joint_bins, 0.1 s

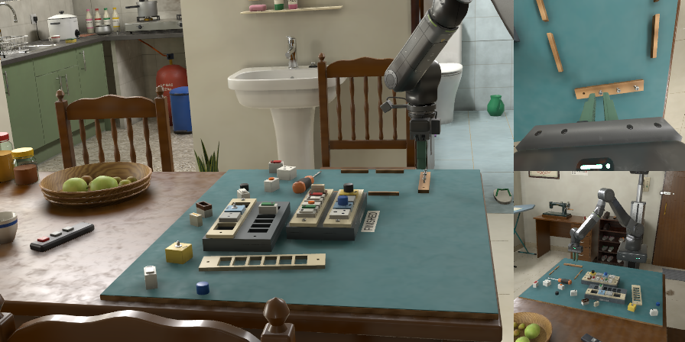R joints 48 55 81 0 44 -41, 376 -443 73, 0 0 -100, -12 -99 0, 13. Torso joints 479. Base. Camera 413 1401 573, 20 -94 -26, -98 -19 -7

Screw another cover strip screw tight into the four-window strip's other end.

129 129 128 129 127 126 31 128 128 128 128
